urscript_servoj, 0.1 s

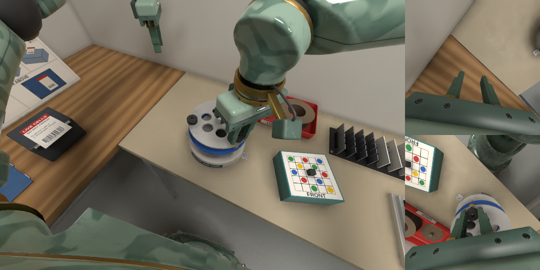R joints 133 13 -103 112 -93 89 -158, 407 0 130, 0 0 -100, -70 71 0, 23. L joints 122 34 -100 55 142 -119 -8, 661 316 167, 1 0 -100, -93 -36 -1, 37. Torso joints 188. Base. Head 17 56. Camera 205 21 407, 54 17 -83, 30 -95 0
servoj([2.3256, 0.2222, -1.7922, 1.9534, -1.6210, 1.5571, -2.7556]) # right
rq_move(201) # right
servoj([2.1299, 0.5914, -1.7503, 0.9668, 2.4755, -2.0733, -0.1380]) # left
rq_move(170) # left
set_torso([0.188])
set_base([0.000, 0.000, 0.0000])
set_head([0.3022, 0.9721])

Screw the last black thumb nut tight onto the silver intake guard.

servoj([2.3138, 0.2236, -1.7866, 1.9524, -1.6354, 1.5647, -2.2592]) # right
rq_move(233) # right
servoj([2.1288, 0.5896, -1.7500, 0.9630, 2.4753, -2.0736, -0.1398]) # left
